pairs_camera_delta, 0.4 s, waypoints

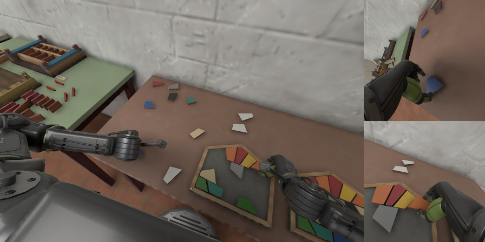R 313 178 569, -14 38 91, 61 -69 39, 16, tips 15 26 124, 15 68 125, 7 45 63, -10 42 56, -22 41 51. L -204 117 624, -23 64 73, 23 77 -60, 34, tips 15 -13 125, 15 -80 125, 6 -43 74, -10 -40 66, -21 -39 60. Base. Camera 604, 0 -62 -79

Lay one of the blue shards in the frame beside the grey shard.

R: position x=+2 y=+6 z=+6 rotation rx=+1.1 ry=-0.2 rz=-0.2 grip=-15 thumb thumb_x=+1 thumb_y=+14 thumb_z=-4 index index_x=+2 index_y=-15 index_z=-4 ring ring_x=+0 ring_y=+0 ring_z=+0 little little_x=+0 little_y=+0 little_z=+0 | L: position x=+0 y=+8 z=+10 grip=+2 thumb thumb_x=+0 thumb_y=+1 thumb_z=+0 index index_x=+0 index_y=-2 index_z=+0 middle middle_x=+0 middle_y=+0 middle_z=+0 ring ring_x=+0 ring_y=+0 ring_z=+0 little little_x=+0 little_y=+0 little_z=+0 | base forward=+0 left=+0 turn_left=+0.0
